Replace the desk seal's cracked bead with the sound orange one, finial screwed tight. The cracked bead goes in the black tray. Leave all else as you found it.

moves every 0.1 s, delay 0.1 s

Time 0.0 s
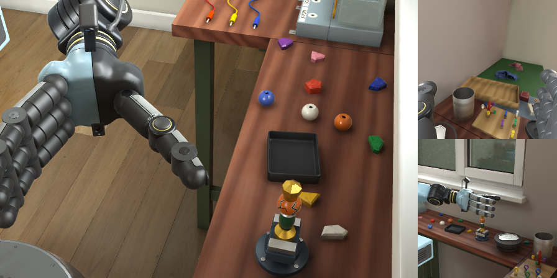C543 R474593339518507402402497482152t500408676i530590678m500590678r470590678e429579517

hold
Ri500503499r500503499
Ri500513494r500513494
Ri500520490r500520490
Ri500528482r500528482
Ri500522485r500522485
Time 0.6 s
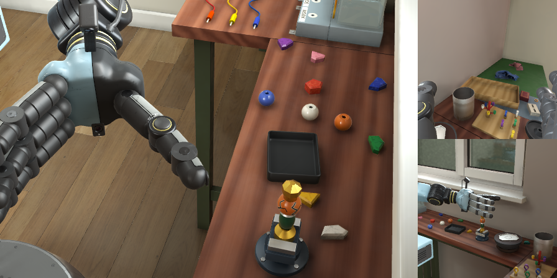C543 R474593339518507402402497482152t500408676i530605672m500590678r470605672e429579517

Ri500515489r500515489
Ri500508494r500508494
hold
hold
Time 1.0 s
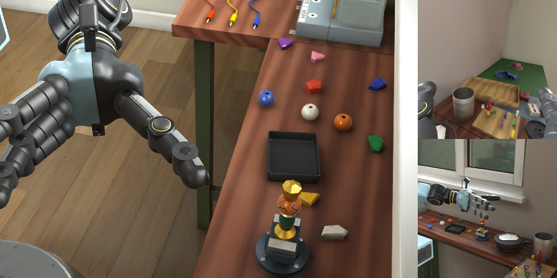C543 R474593339518507402402497482152t500407676i530624657m500590678r470624657e429579517

R501501500502501499500t500504500m500497500
R503502501504503499500t500507500m500493500
R504502501506505498500t500510500m500490500
R504503501507506497500t500511500m500489500
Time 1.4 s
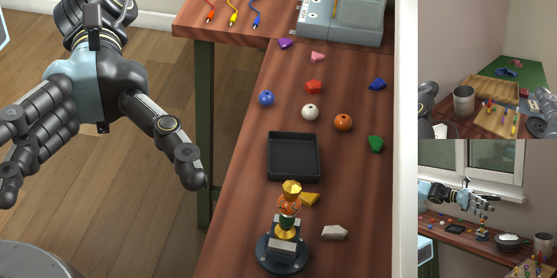C543 R475594339515510402401498485149t500412676i530624658m500585679r470624658e430571516

R505504501507506497500t500510499m500490499e503439482
R505503501507506498500t500508499m500489499e502445480
R505503501507506498500t500507499m500489499e502447478
R504503501508506497500t500506500m500489500
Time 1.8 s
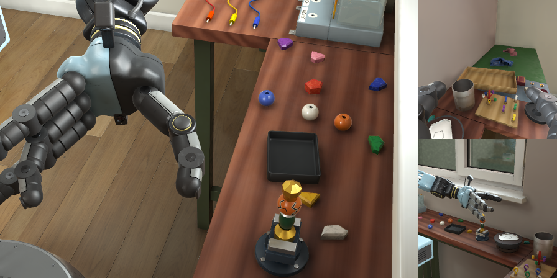C543 R477596340506522403400504495121t500425676i530624658m500569678r470624658e431538506

R505504502509507496500t500507500m500489500
R506504502509508495500t500507500m500489500
R507504502509508495500t500508500m500489500
R507505502510508495500t500509500m500488500
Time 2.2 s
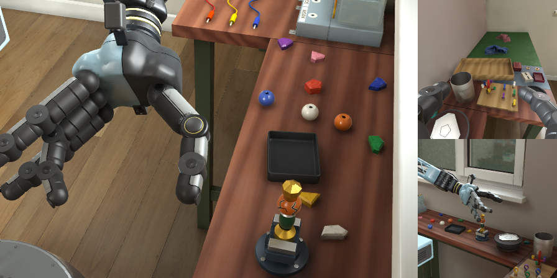C543 R479598341498532405401510506104t500431676i530624658m500558678r470624658e432521496

R507505503511509494500t500509500m500488500
R508506504513512492500t500509500m500488500
R510507505514514490500t500509500m500488500
R513508506516516488500t500509500m500488500
